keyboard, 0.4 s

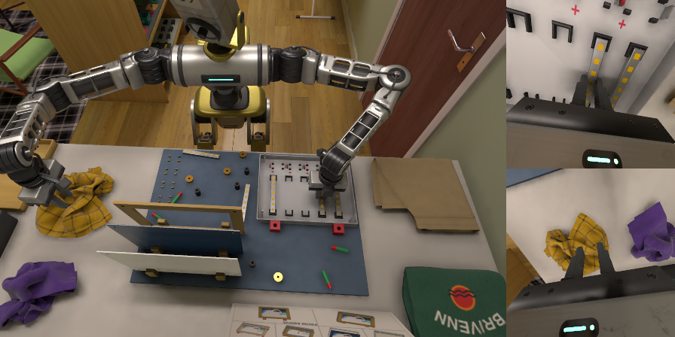R -519 736 347, 1 100 0, -6 0 -100, 24. L 226 896 437, 0 100 0, 100 0 -5, 14. Base. Camera 1726, 0 86 52, 100 0 0

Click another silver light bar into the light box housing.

L> a1 r12 s3 k1 z14
